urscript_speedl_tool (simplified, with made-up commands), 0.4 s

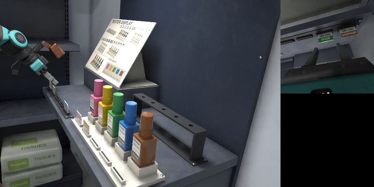R -377 293 999, 57 74 35, -52 0 85, 60. Camera 1165, 3 31 95, 100 -9 0

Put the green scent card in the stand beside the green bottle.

speedl(in_tool([0.061, 0.001, 0.069, 0.00, 0.00, 0.00]), a=5)
rq_move(117)
